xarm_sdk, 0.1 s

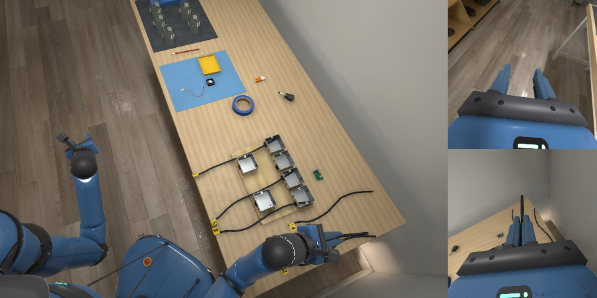R 514 -431 332, 62 -67 -41, -77 -62 -17, 7. L 377 505 162, 35 74 -57, 91 -42 0, 48. Base. Camera 278 -146 1048, 38 17 -91, 51 -86 6
right.set_servo_cartesian([514.0, -430.9, 331.8, -158.0, -63.8, -71.1])
right.set_gripper_position(63)
left.set_servo_cartesian([377.5, 505.4, 161.8, 179.8, -55.2, 65.2])
left.set_gripper_position(437)
base.move(0.0, 0.0, 0.0)

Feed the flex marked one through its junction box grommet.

right.set_servo_cartesian([522.7, -385.1, 331.5, -161.7, -64.7, -64.8])
right.set_gripper_position(0)
left.set_servo_cartesian([377.5, 505.6, 161.6, 179.8, -55.2, 65.2])
base.move(0.1, 0.0, 0.0)
